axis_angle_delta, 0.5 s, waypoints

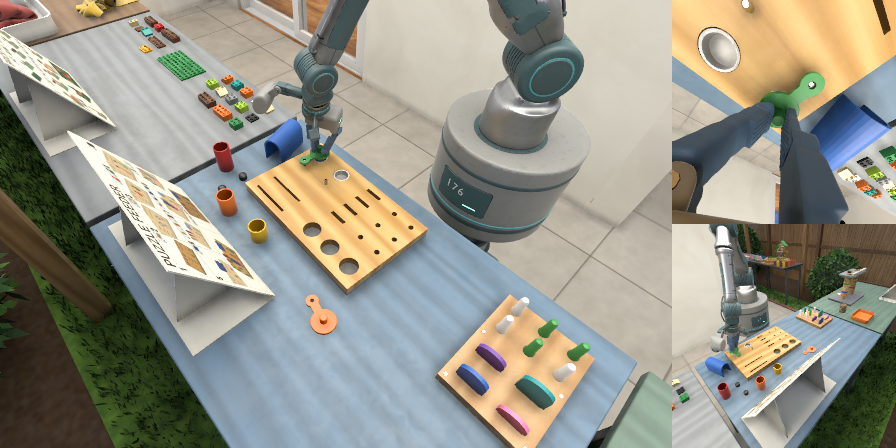R 364 -341 66, -12 -17 -98, 50 -86 9, 14. Base. Camera 853 294 729, -41 -47 -78, -76 65 1

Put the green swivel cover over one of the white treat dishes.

position: 0.0 0.0 -1.6; gripper: 1.0
base: 0.0 0.0 0.0
